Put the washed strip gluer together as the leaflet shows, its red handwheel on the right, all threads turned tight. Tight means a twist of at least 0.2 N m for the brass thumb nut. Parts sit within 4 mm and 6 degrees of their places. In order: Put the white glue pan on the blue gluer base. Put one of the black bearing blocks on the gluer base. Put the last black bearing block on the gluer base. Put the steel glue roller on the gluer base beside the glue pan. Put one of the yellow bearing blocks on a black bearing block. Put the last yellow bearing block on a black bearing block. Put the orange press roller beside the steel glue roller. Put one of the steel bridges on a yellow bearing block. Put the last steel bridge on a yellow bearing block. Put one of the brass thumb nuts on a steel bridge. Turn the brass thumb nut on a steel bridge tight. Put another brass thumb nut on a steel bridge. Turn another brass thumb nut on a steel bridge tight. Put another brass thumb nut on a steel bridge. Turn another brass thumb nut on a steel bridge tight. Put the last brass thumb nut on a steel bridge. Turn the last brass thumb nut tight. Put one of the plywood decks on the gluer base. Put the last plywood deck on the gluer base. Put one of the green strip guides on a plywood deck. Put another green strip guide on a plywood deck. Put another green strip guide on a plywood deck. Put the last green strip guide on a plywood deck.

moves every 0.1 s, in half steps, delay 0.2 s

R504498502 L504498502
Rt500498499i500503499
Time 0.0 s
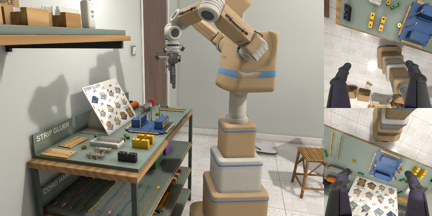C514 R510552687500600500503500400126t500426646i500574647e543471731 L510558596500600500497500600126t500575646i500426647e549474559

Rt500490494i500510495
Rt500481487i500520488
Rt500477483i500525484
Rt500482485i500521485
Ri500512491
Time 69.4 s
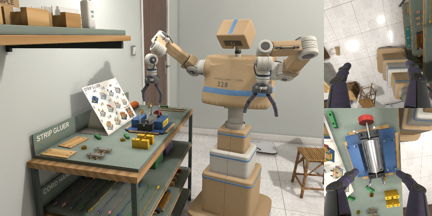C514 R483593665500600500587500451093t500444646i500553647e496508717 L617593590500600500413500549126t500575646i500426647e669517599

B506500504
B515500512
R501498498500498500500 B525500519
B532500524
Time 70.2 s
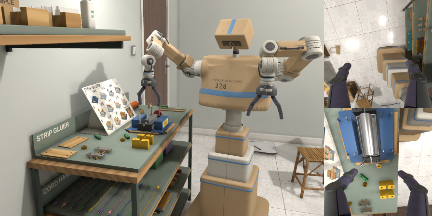C514 R478594639501600501591500459097t500443646i500556647e488508693 L619594576500600500409500541126t500575646i500426647e670517589

B508500506
B510499507
B518498514
B527497521
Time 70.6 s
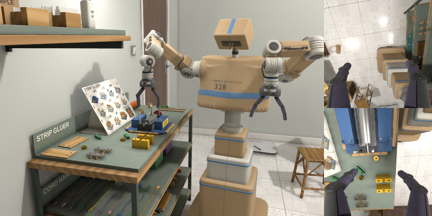C514 R478593632500600500592500462097t500443646i500556647e486508685 L620593573500600500408500538126t500575646i500426647e671517587

B532497524
R503498499 B534496525
B529497521
B522498516
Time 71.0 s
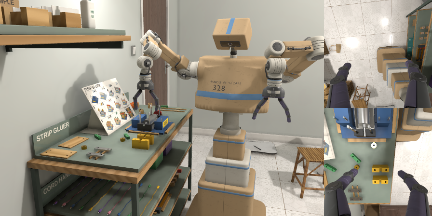C514 R476594611501600501595500468097t500443646i500556647e480508665 L621594562500600501405500532126t500575646i500426647e671517580

B510499508
hold
hold
hold
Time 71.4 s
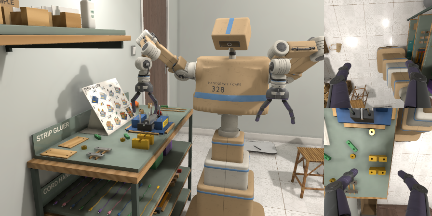C514 R475593603500600500596500471097t500443646i500556647e478508658 L622593558500600500404500529126t500575646i500426647e672517577

hold
hold
hold
hold
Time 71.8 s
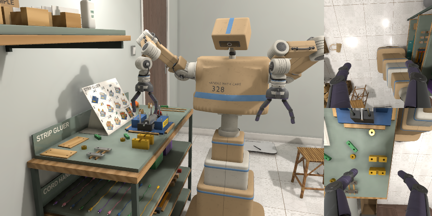C514 R475593603500600500596500471097t500443646i500556647e478508657 L622593558500600500404500529126t500575646i500426647e672517577

R503516503e491516491
R503536503e481532489
R503548503e479536488
R503550503
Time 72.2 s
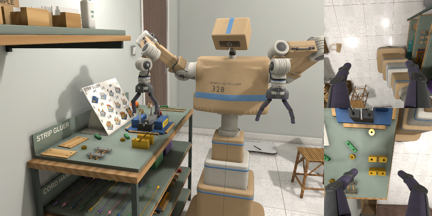C514 R476597603500600500596500471097t500443646i500556647e476511656 L622593558500600500404500529126t500575646i500426647e672517577

R503544503
R501534503
R502522501
R501512503
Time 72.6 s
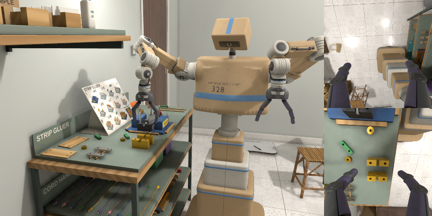C514 R475607603500600500596500471097t500443646i500556647e473516655 L622593558500600500404500529126t500575646i500426647e672517577

R503506503
R504502502
R502500501
hold
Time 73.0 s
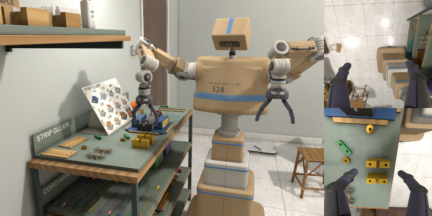C514 R476609603500600500596500471097t500443646i500556647e472517654 L622593558500600500404500529126t500575646i500426647e672517577

R501496503499502502500
R503496503
hold
R502500501
R503516499
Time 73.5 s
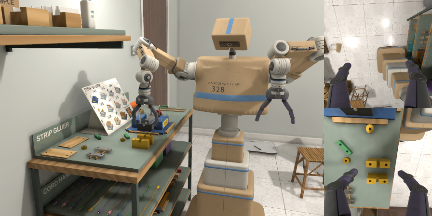C514 R475609603500600500595500470097t500443646i500556647e472517654 L622593558500600500404500529126t500575646i500426647e672517577

R503536499
R503550499
R501554498
R502546501
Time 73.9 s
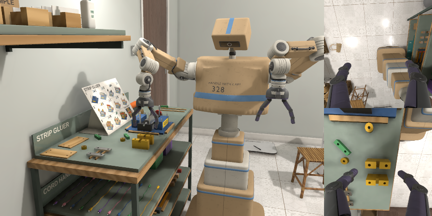C514 R476615603500600500595500470097t500443646i500556647e472520652 L622593558500600500404500529126t500575646i500426647e672517577

R501536503
R501526503498500499500
R501520503
R502510501
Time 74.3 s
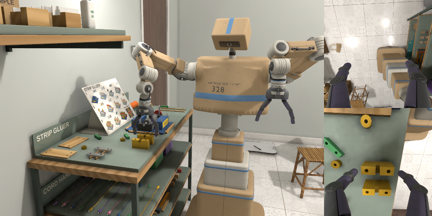C514 R475625603500600500595500470097t500443646i500556647e471525649 L622593558500600500404500529126t500575646i500426647e672517577

hold
R504496502
Rt500506500i500495500
Rt500512500i500489500
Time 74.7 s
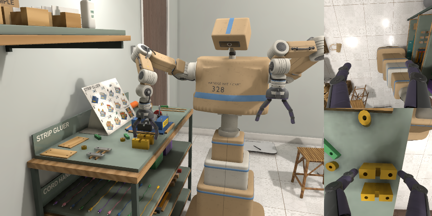C514 R475627603500600500595500470097t500443646i500556647e470526649 L622593558500600500404500529126t500575646i500426647e672517577

Ri500488500
Rt500508500i500488500
Rt500498500i500495500
Rt500508500i500481499
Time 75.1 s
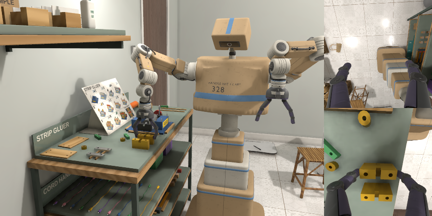C514 R476627603500600500595500470081t500452646i500549647e470526649 L622593558500600500404500529126t500575646i500426647e672517577

Rt500518499i500469496
Rt500522498i500468495
Rt500527497i500465493
Rt500527496
hold
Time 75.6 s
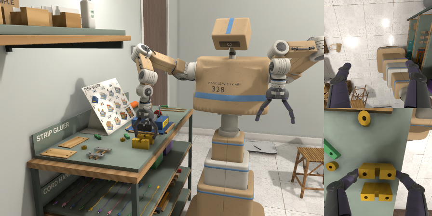C514 R476627603500600500595500470078t500452646i500546647e470526649 L622593558500600500404500529126t500575646i500426647e672517577

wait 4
R500498500
hold
hold
hold
R502466505
R500434511
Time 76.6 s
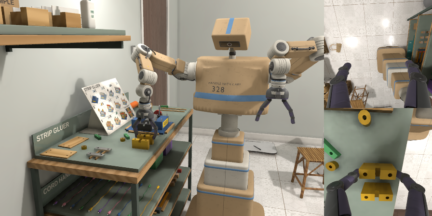C514 R475627602500600500595500470078t500452646i500546647e470526649 L622593558500600500404500529126t500575646i500426647e672517577

R493410525
R487404544
R479404561
R477416571
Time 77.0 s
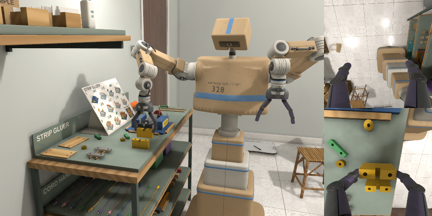C514 R474614606500600499595500470078t500452646i500546647e470518659 L622593558500600500404500529126t500575646i500426647e672517577

R475422574e499470574
R475424574e514458570
R479438561e524456553
R487454544e526464536
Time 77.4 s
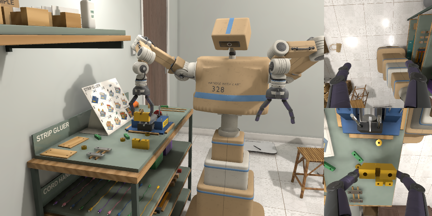C514 R469597620500600499595499470078t500452646i500546647e470511676 L622593558500600500404500529126t500575646i500426647e672517577

R493472525e518478515
hold
hold
hold
